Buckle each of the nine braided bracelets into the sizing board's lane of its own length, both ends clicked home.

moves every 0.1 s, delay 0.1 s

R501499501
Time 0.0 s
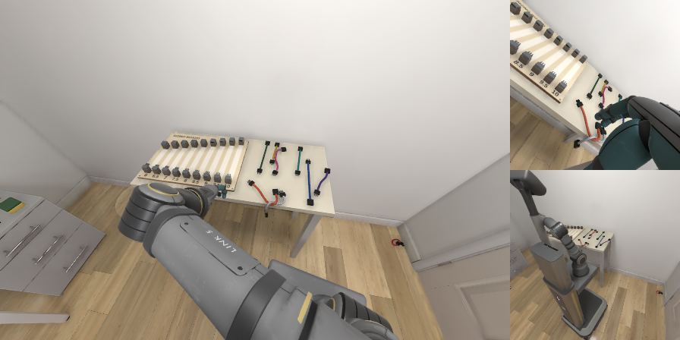C549 R474601303500600500535500594080t513490603i518589604m503590605e533551233 E520549

Re502499503
Re505497508
R502500500
hold
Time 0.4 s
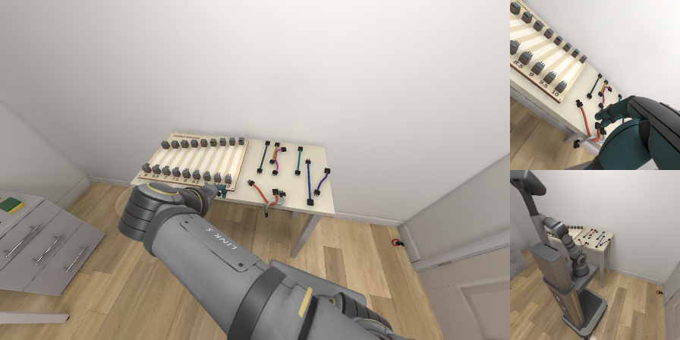C549 R474601303500600500535500594080t513490603i518589604m503590605e533551234 E520549

hold
hold
hold
R501499501 B502505502
B506514505
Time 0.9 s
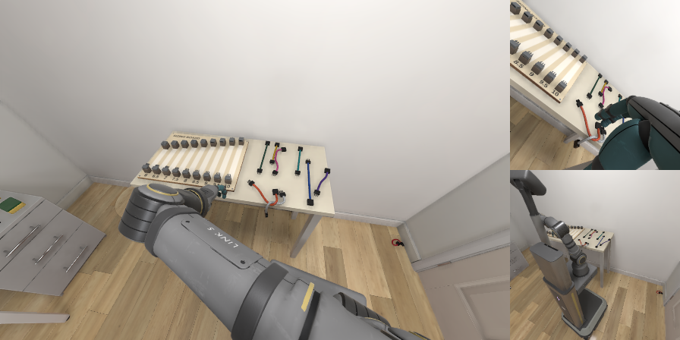C549 R474601303500600500535500594080t513490603i518589604m503590605e534550235 E520549

B511525508
B515535510
B519543513
B522551516
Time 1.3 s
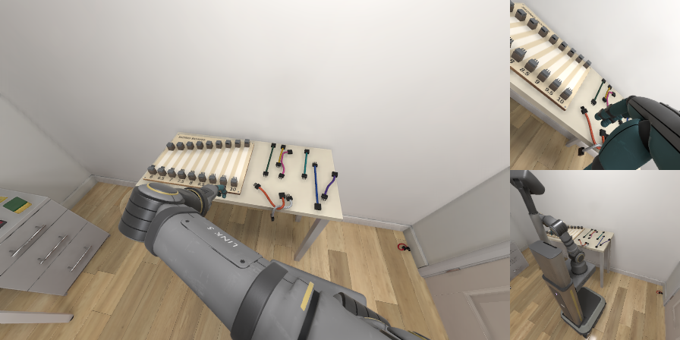C549 R474601303500600500535500594080t513490603i518589604m503590605e534551236 E520549

B525557518
B526562519
B528565520
B528567521
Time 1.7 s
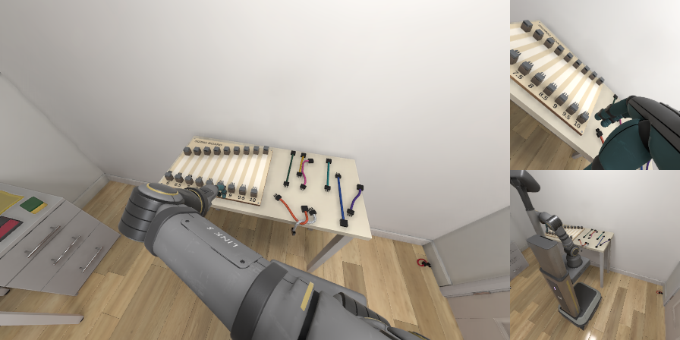C549 R474601303500600500535500594080t513490603i518589604m503590605e534551235 E520549

B529567521
B528565521
B527562520
B524558518
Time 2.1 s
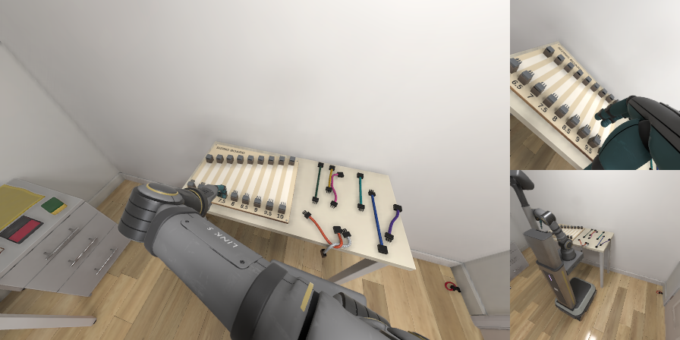C549 R474601303500600500535500594080t513490603i518589604m503590605e532551238 E520549

B522552516
B519544514
B516535511
B511526508
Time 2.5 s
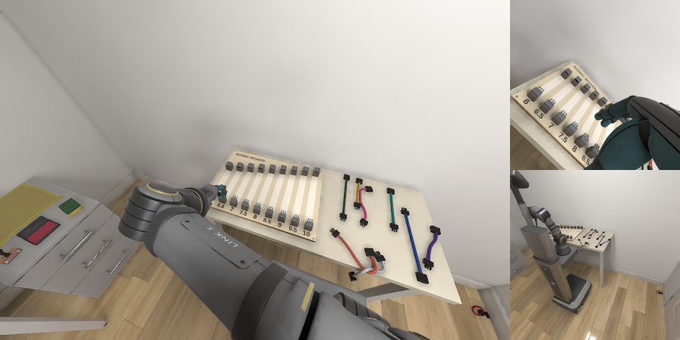C549 R474601303500600500535500594080t513490603i518589604m503590605e533550236 E520549

B507517505
hold
hold
hold
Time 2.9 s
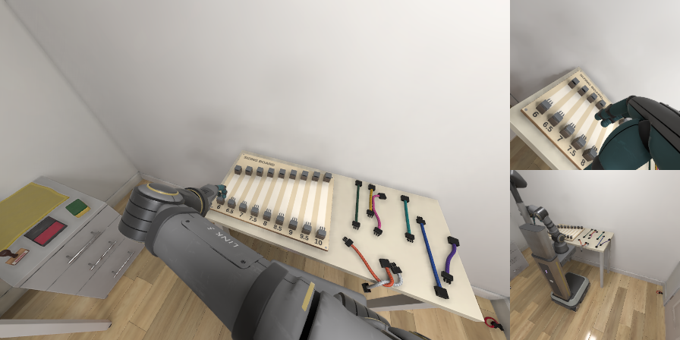C549 R474601303500600500535500594080t513490603i518589604m503590605e535550235 E520549

hold
hold
hold
hold
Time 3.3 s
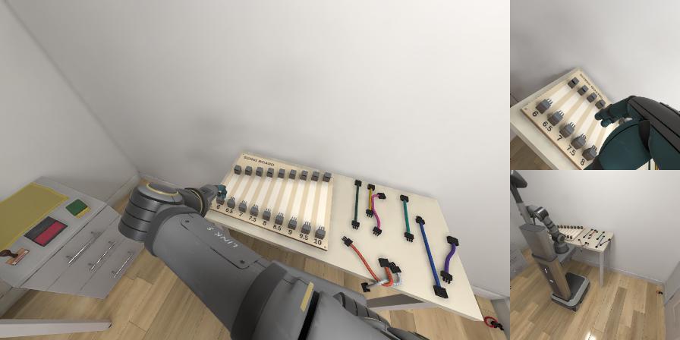C549 R474601303500600500535500594080t513490603i518589604m503590605e534551235 E520549

E497503
E480517
E453540
E428561
E422567
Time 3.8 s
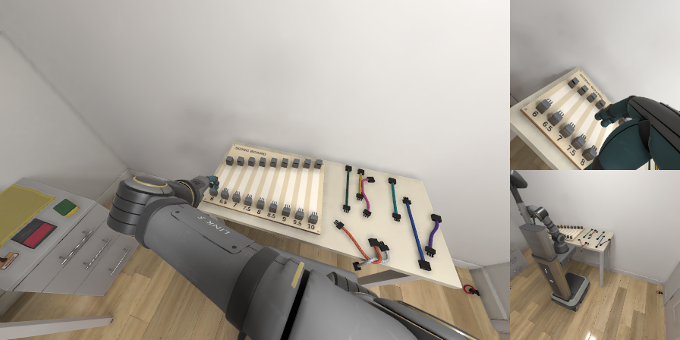C554 R467599301500600500526500597080t513490603i518589604m503590605e533549239 E515553

E438552
hold
hold
hold
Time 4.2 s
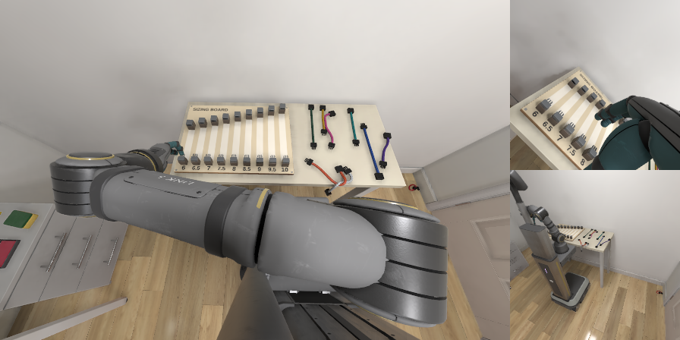C566 R451596293500600500502500600080t513490603i518589604m503590605e530545250 E501565

hold
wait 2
R505502505500502500500t500501500i500499500m500499500
R511505511500505500500t500506501i500494501m500493500
R522511521500511500500t500511501i500489501m500488500
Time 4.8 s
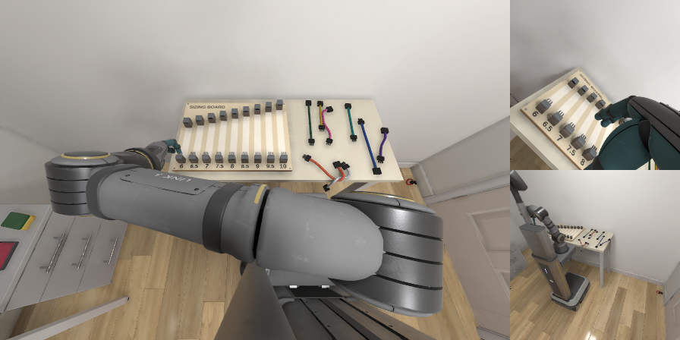C566 R451596293500600500501500600080t513490603i518589604m503589605e530545250 E500566

R531517531500516500500t500515501i500486501m500488500
R540522539500520500500t500513500i500488500m500488500
R545525543500522500500t500511500i500489500m500488500
R549525545500524500500t500511500i500490500m500488500
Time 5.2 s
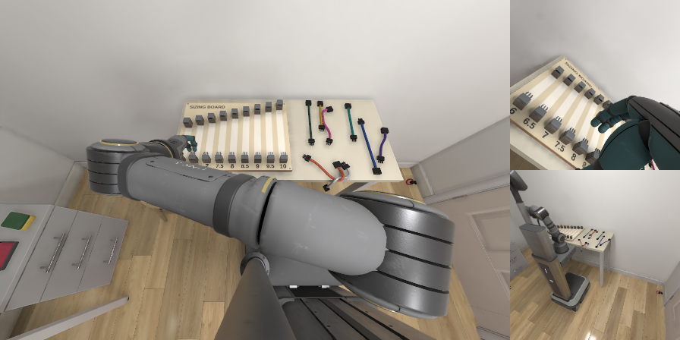C566 R460601302500600500517500599058t513504605i518574606m503576605e532545250 E500566

R550525545500524500500t500506500i500495500m500495500
R550525545500524500500t500504500i500496500m500495500
R550525545500524500500t500502500i500497500m500498500
R550525545500524500500t501510499i500492499m500496499
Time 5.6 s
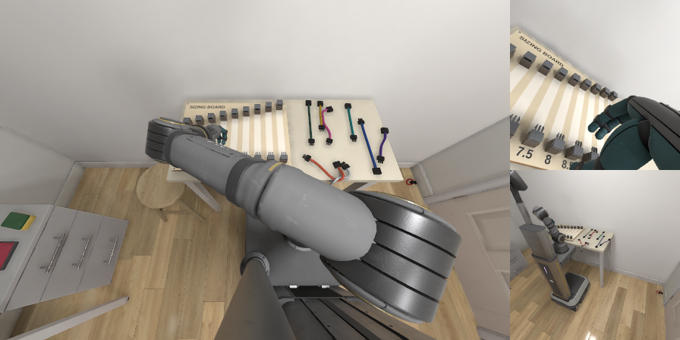C566 R476610317500600500544500590040t513513605i518565606m503566605e531545250 E500566

R550525544500524500500t500501500i500498500m500499500
R551525543500524500500i500501500
R551524543500524500500e527497565
R552524543500524500500i500502500e537502573
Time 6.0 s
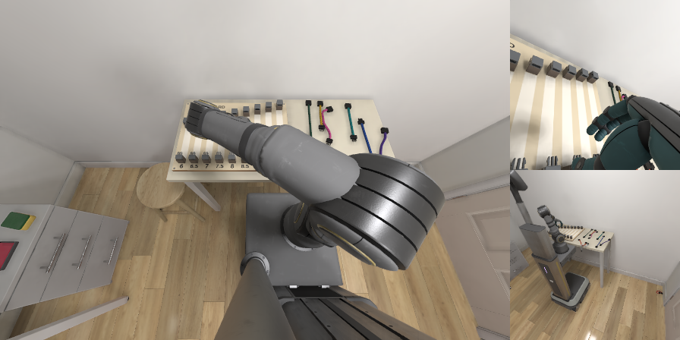C566 R491617330500600499565500576031t513518604i518561605m504563605e531544260 E500566

R552524542501523500500e537508570
R553525541501523499500e529513556
R554524539501523499500e524515545
R557523537500523499500e520515536
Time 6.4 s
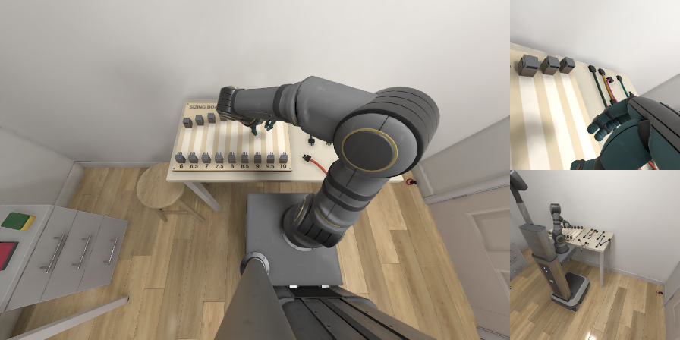C566 R508626344499600499583501555036t513515605i518563605m504564605e543545283 E500566

R559520534500522500500e519514529
R562517530500521500500e519512521
R565514525501520500500e520511516
R567512520501519500500
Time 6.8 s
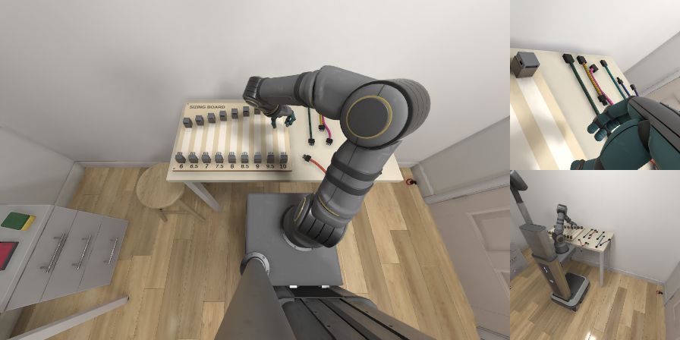C566 R530634358500600499596501528036t513515605i518563605m504564605e550550294 E500566

R568510517501518500500
R569508513500517500500
R568507511500517499500
R564505508500515499500e520509504
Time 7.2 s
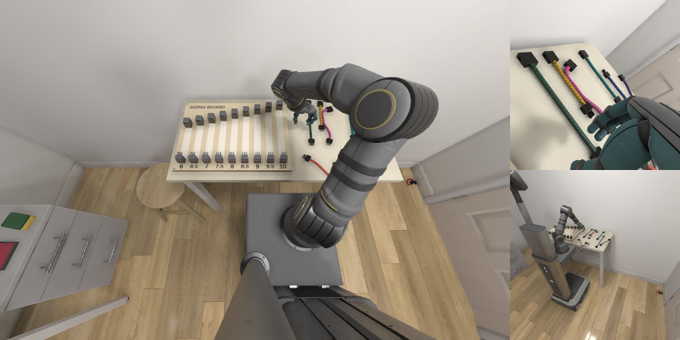C566 R553638364499600500600501506036t513515605i518563605m504564605e556553297 E500566

R556503506500512499500
R542502503500509500500
R528501502
R514501501500503500500
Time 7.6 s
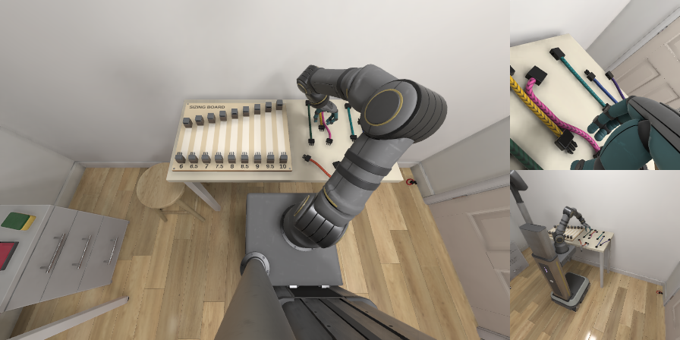C566 R573639366500600500600500491036t513515605i518563605m504564605e562556298 E500566

hold
hold
R500499500
hold
Rt500501500i500499500
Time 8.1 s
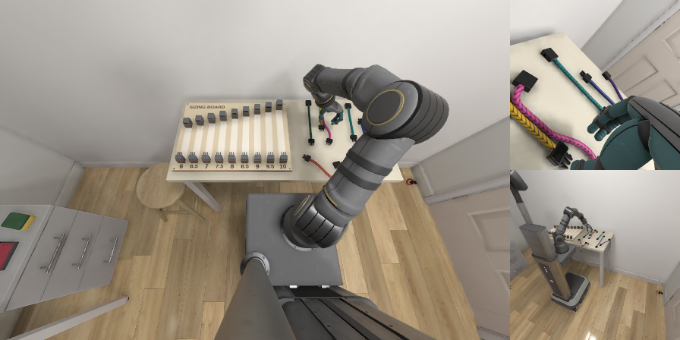C566 R577640366500600500599500488036t513515605i518563605m504564605e563557298 E500566

R499501499500502500500t500505499i500497499m500498499
R499504499500505500500t500502500i500498500m500498500
R497507497500510500500t500504500i500497500
R496511496500515500500t500499500i500500501
R495514495501519500500i500501500
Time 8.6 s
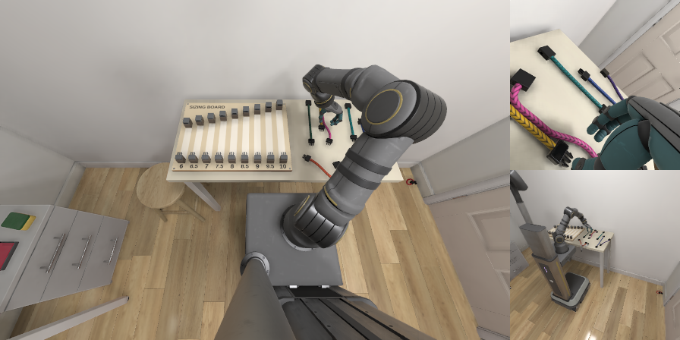C566 R576640366500600500599500483031t513518604i518561605m504562605e563557300 E500566

R495516494501521500500i500501500
R495518494500521500500
R496519495500519500500
R497518497500513500500e505514512
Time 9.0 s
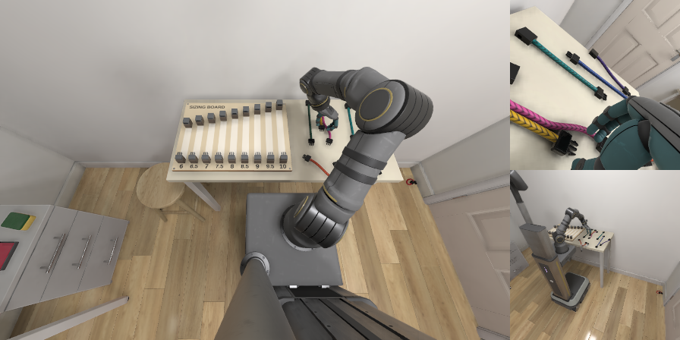C566 R575645364500600501593501464032t513517604i518561605m504562605e563561304 E500566

R499516498
R500511500500501500500
R501506502500497500500
R502502504500493500500
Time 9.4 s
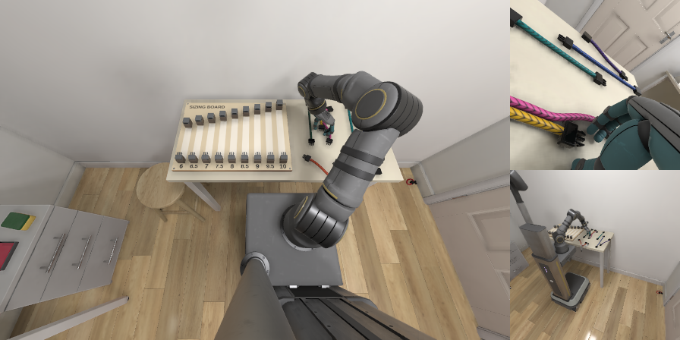C566 R574651363500600501587500450032t513517604i518561605m504562605e565565307 E500566

R503500506500489500500
R504499507500486500500
R504499508500484500500
R504499508500483500500
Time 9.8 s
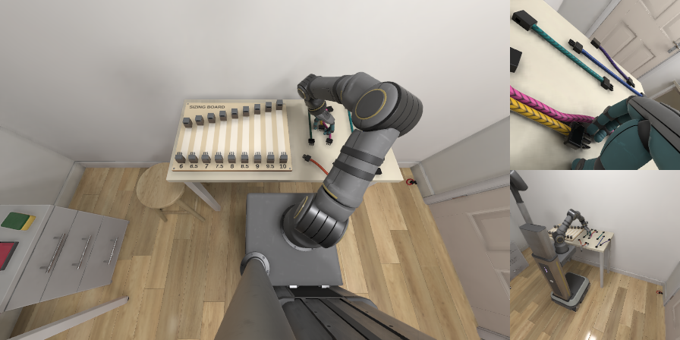C566 R574652365500600500592500460032t513517604i518561605m504562605e565564307 E500566

R504500509500483500500
R504500508500484500500
R504500507500486500500
R503499505500490500500
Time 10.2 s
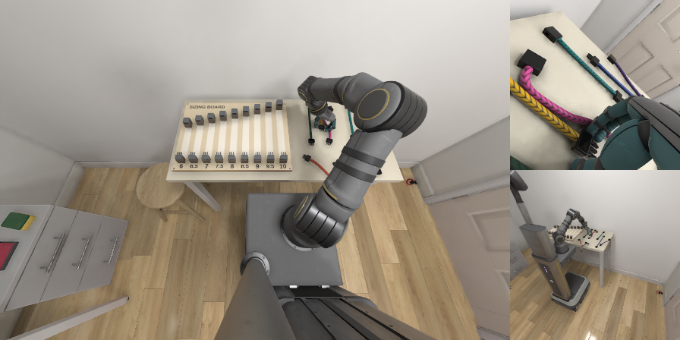C566 R576652368500600500598500479032t513517604i518561605m504562605e565563306 E500566

R502500504500493500500
hold
hold
hold
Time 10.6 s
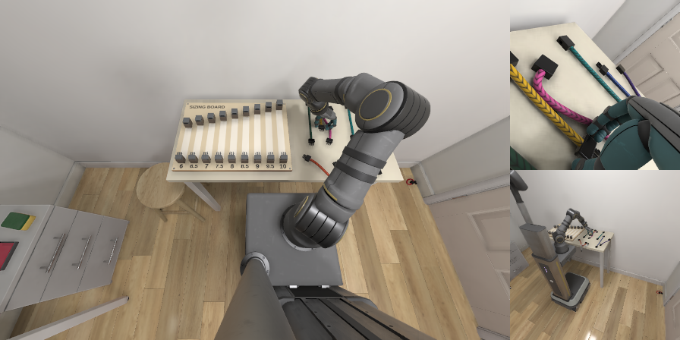C566 R576652369500600500599500488032t513517604i518561605m504562605e565562305 E500566

Rt500502500i500497500m500497500
Rt500505500i500495500m500495500
Ri500495500m500495500
Rt500504500i500495500m500495500
Rt500499500i500494500m500495500
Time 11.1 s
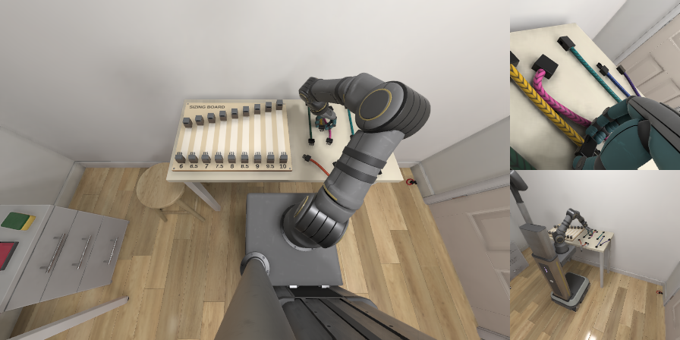C566 R577652369500600500599500489025t513520604i518557605m504558605e565562305 E500566

Rt500502499i500497499m500498499
Rt501511498i500493498m500496498
Rt501519495i499489496m500494497
Rt502521494i499488496
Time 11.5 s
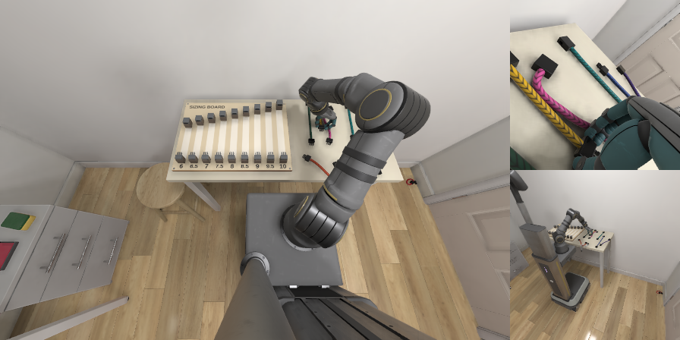C566 R577652369500600500599500489023t513519604i518555605m503556605e565562305 E500566

hold
hold
R501493501500499500500
R501486503500497500500m500493498e502495494
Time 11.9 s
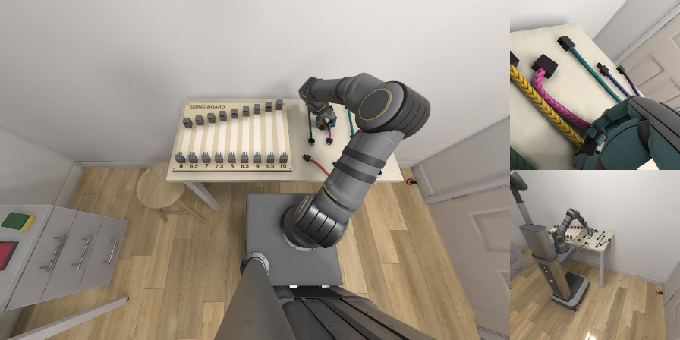C566 R577652369500600500599500489021t513522604i517555605m503555605e565562305 E500566

R503475509500492500500
R504468515500486500500
R505465520500481500500
R504465522500478500500
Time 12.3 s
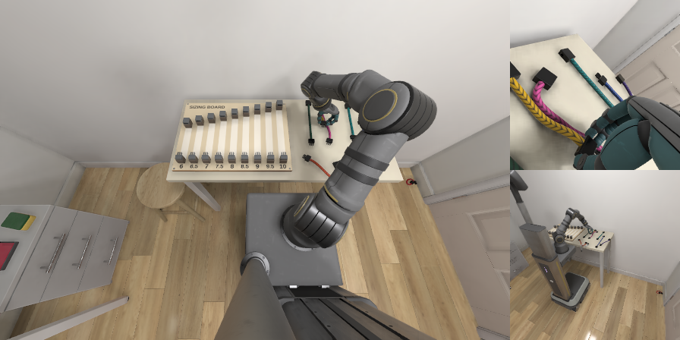C566 R577647371500600500600500494021t513521604i517555605m503555605e565560302 E500566

R504468522500476500500
R503471522500476500500
R502473521501476500500
R501474520501476500500e505496490
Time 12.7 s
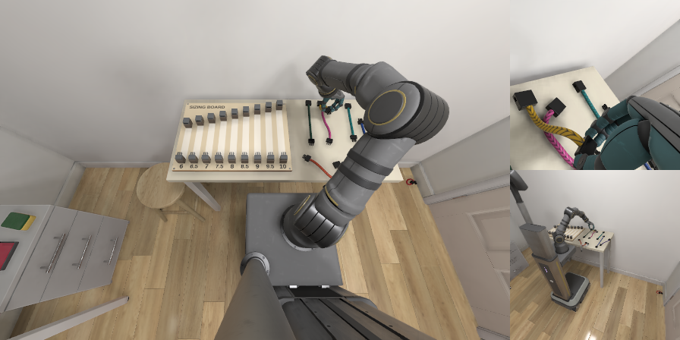C566 R579634379500600500597500523021t513521604i517555605m503555605e564557298 E500566

R499475519501476500500
R498476518500476500500
R496477516500476500500
R495477515500476500500
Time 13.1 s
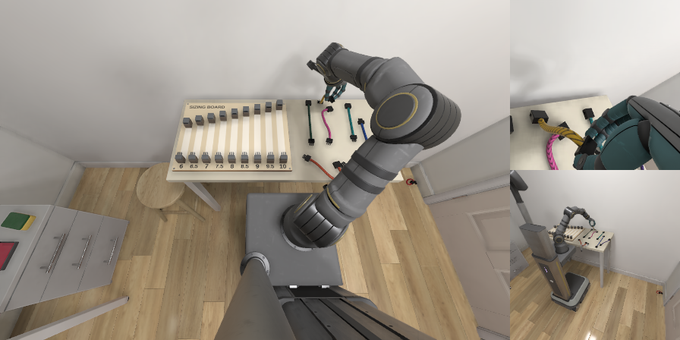C566 R578626385500600500588500547021t513521604i517555605m503555605e566556295 E500566

R494477513500476500500
R493478512500476500500
R492478511500476500500
R490479509501476500500e511502493
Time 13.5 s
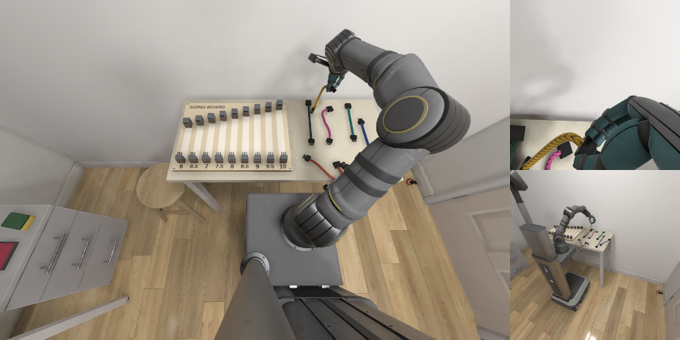C566 R576618390500600500569500572020t513521604i517555605m503555605e567555293 E500566

R488479508501476500500
R487480506500476500500
R485479505500476501500
R483480503500476501500
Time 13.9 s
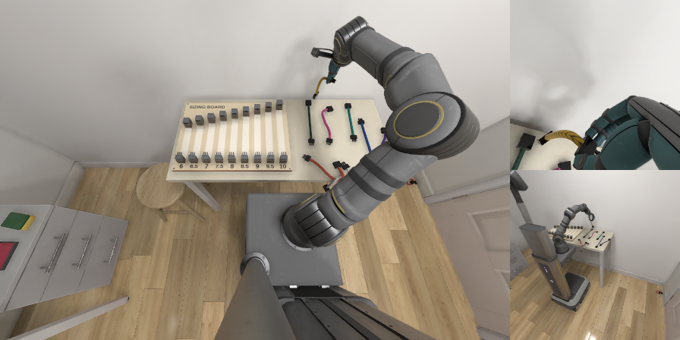C566 R572610393500600501546499589020t513521604i517555605m503555605e571556291 E500566

R481480501500476500500
R479481500500476500500
R477482498500476500500
R475483496500476500500e512508500
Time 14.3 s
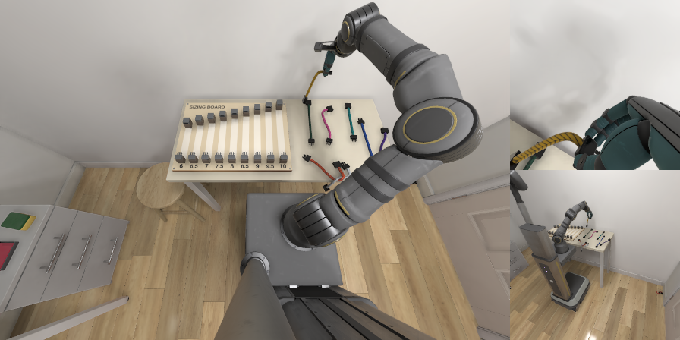C566 R567604394500600500523500597020t513521604i517555605m503555605e574557290 E500566

R473483493500476500500
R471484491500476500500
R468485489500476500500
R466487488500476501500
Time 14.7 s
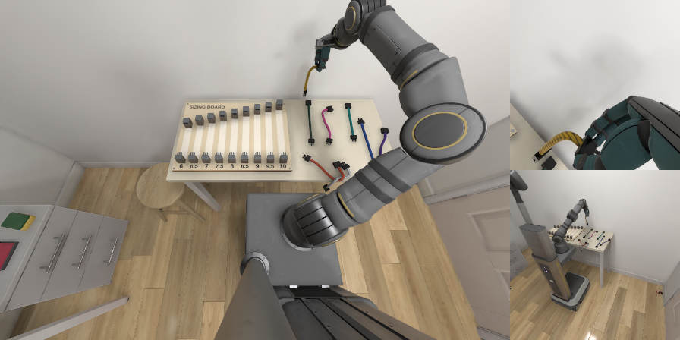C566 R557598392500600501491499600020t513521604i517555605m503555605e578559289 E500566

R463488486500477501500
R462489484499477500500
R459490481499476500500
R457492479500476500500e504506506
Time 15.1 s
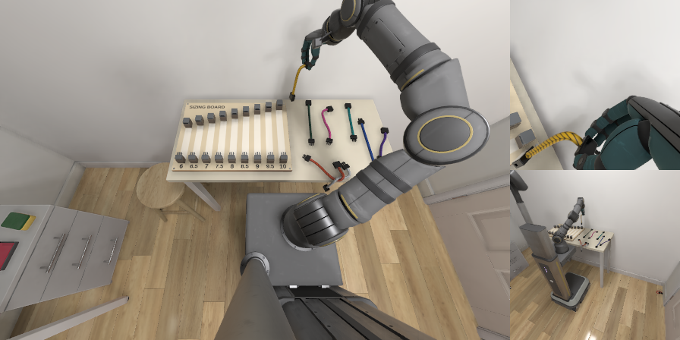C566 R545594387500600501464499593020t513521604i517555605m503555605e579561290 E500566

R456494478500476501500
R454496476500476500500
R453499475500476500500
R452501474500476500500
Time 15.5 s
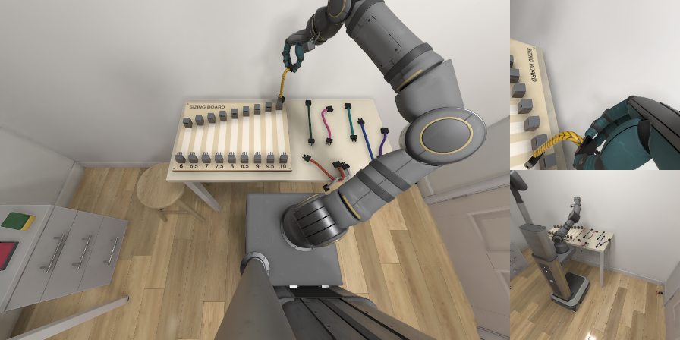C566 R530591380500600501439499579020t513521604i517555605m503555605e580563292 E500566

R452503474499476500500
R451505474499476500500
R452507474499476500500e495509518
R453509474500476501500
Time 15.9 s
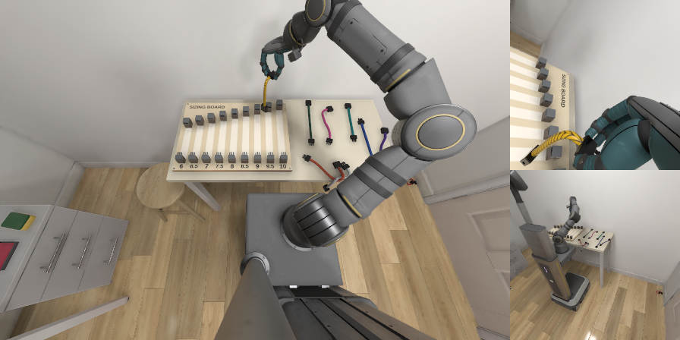C566 R513592371500600500419500559020t513521604i517555605m503555605e579564295 E500566

R454511474500476501500
R455513476500476501500
R456514477500476500500
R459515479500476500500
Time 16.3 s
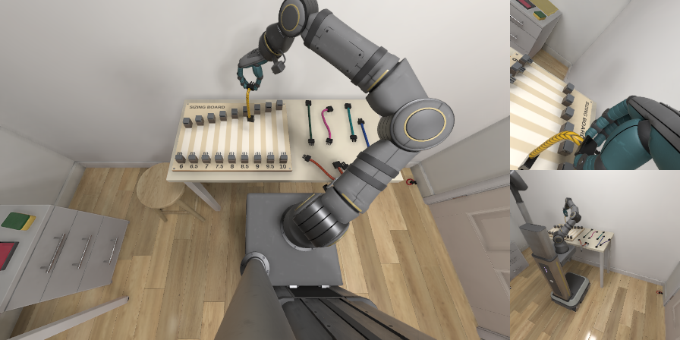C566 R497596362500600501406500533020t513521604i517555605m503555605e576567302 E500566

R461516480500476500500
R463517482500476500500
R465518483499477500500
R467519485500477500500
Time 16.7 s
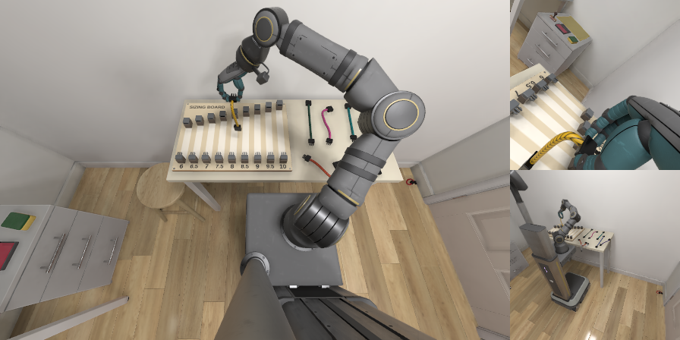C566 R485601356500600501400500509020t513521604i517555605m503555605e570571310 E500566

R470519486500477501500e476520524
R472519488500476501500
R474518489500476500500
R476518490500476500500
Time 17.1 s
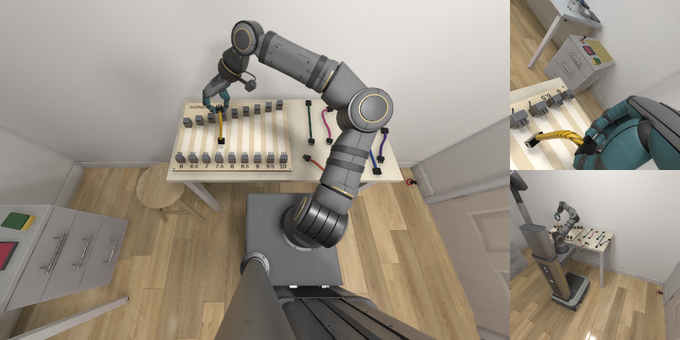C566 R472608350500600500403500478020t513521604i517555605m503555605e562577318 E500566

R478517491500476500500
R480517492500476500500
R482516493500476500500
R484514493500477500500
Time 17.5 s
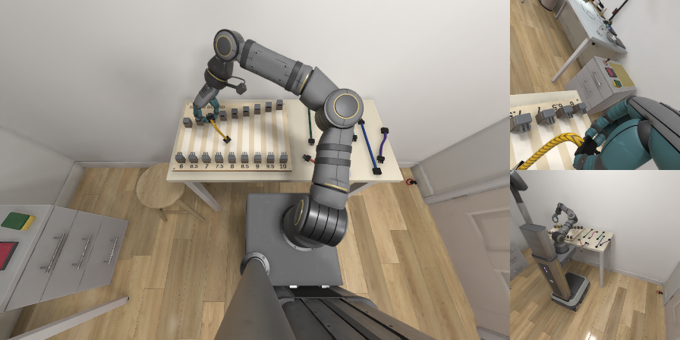C566 R465613348500600500411500454020t513521604i517555605m503555605e552582324 E500566

R487511494500479500500
R490508495500482500500
R494505497500488500500
hold
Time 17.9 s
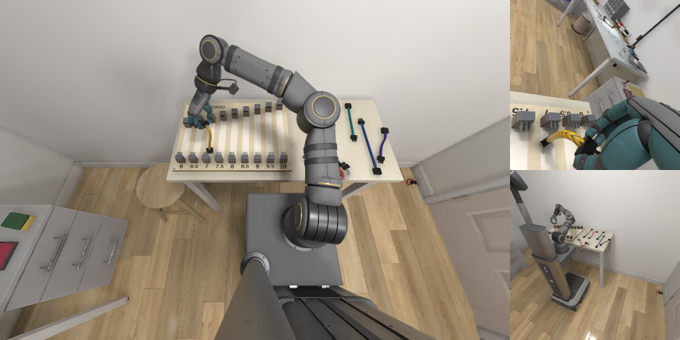C566 R459618345500600500426500432020t513521604i517555605m503555605e542586326 E500566

hold
hold
hold
hold
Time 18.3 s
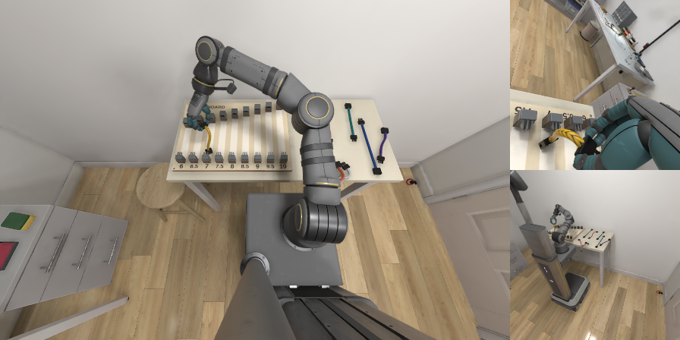C566 R458619345500600500432500427020t513521604i517555605m503555605e539587326 E500566

R502499501
R502498501
hold
hold
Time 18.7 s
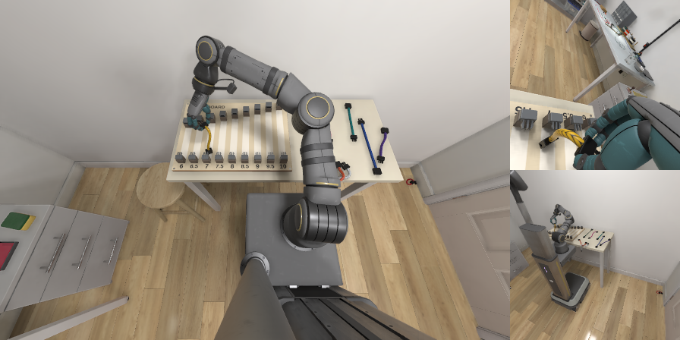C566 R458619345500600500432500427020t513521604i517555605m503555605e539587326 E500566

hold
hold
R500500499500498500500
R500501499500496500500
hold
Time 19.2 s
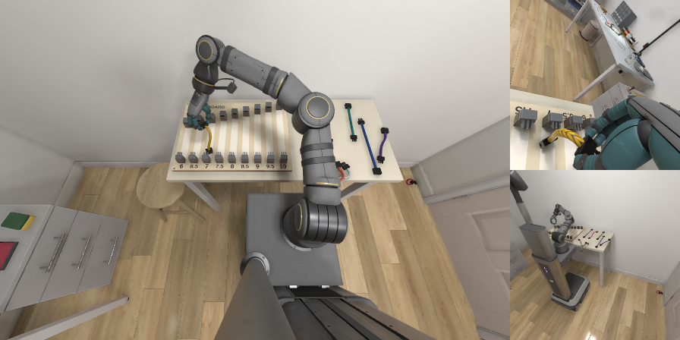C566 R458619345500600500432500426020t513521604i517555605m503555605e539587326 E500566

R500500500
hold
hold
hold
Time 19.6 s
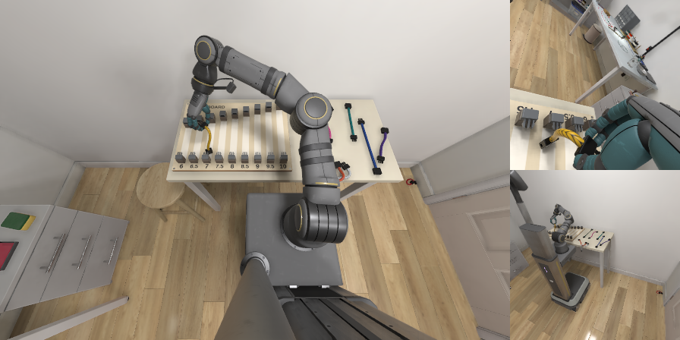C566 R458619345500600500435500424020t513521604i517555605m503555605e538587326 E500566

R495499502500502500500
R488500505500505500500
R477502510500511500500t501519494i500487496
R470505514501516500500
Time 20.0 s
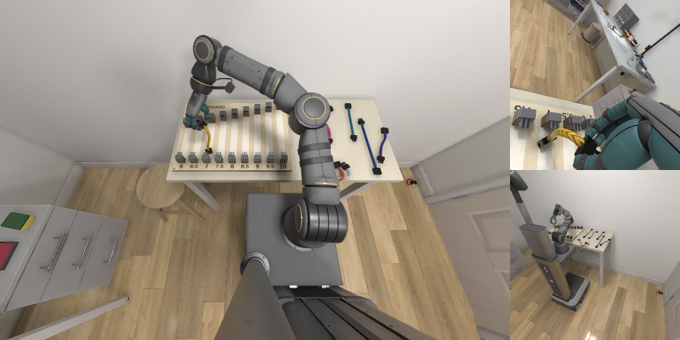C566 R456619345500600500433500426020t513521604i517555605m503555605e536587326 E500566

R467509515501521500500e479505499
R468512514501523501500
R471514513500524501500
R474516512500525501500
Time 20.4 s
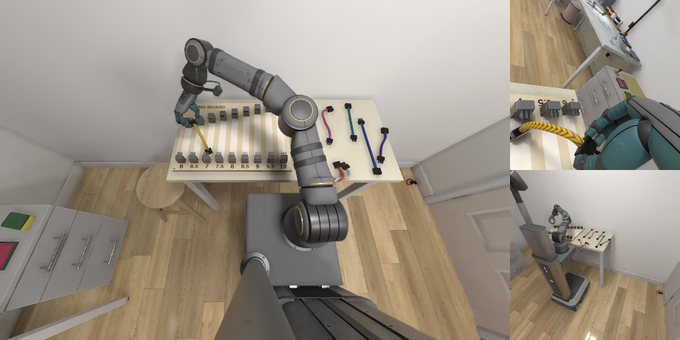C566 R446622350500600500419501442020t513521604i517554605m503555605e530589325 E500566

R477518512500525500500
R480520511500525500500
R482522511501525500500
R484524511501524501500
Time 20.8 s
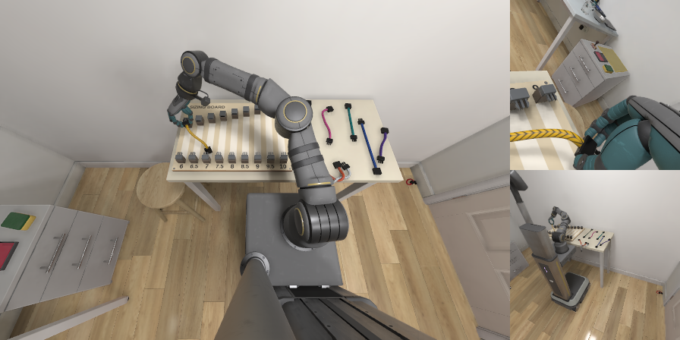C566 R437628354501600500405501468020t513521604i517554605m503555605e527589325 E500566

R486526510501522501500
R488526510500519501500
R492523508500515501500
R495518506500510500500
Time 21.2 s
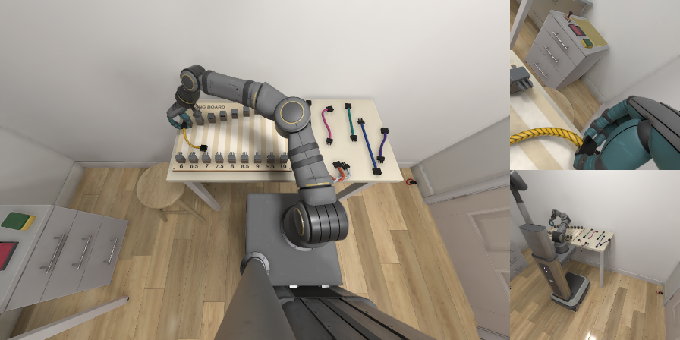C566 R432637358500600500400500494020t513521604i517554605m503555605e527590325 E500566

hold
R500504502
R501500501500501500500
hold
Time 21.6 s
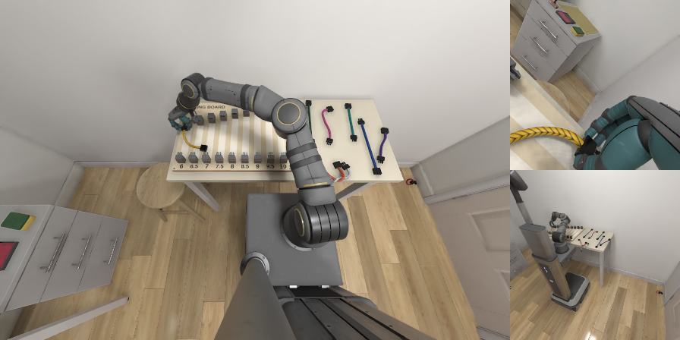C566 R430642360500600500400500503020t513521604i517554605m503555605e526590325 E500566

R501499500
Rt502522493i500485495m501492497
R501500503500500501500t502526491i499483494m501491497
R501500507t502527490
